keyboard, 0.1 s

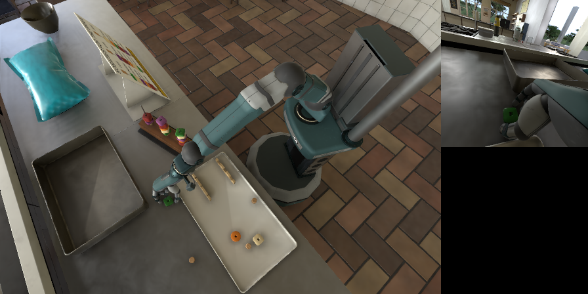R -202 795 175, 1 90 -44, -100 0 -3, 28, tips 15 17 124, 15 77 125, 6 43 74. Camera 810, -1 90 44, 100 1 0

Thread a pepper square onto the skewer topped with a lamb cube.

> x4 thumb 0 5 0 index 0 -4 0
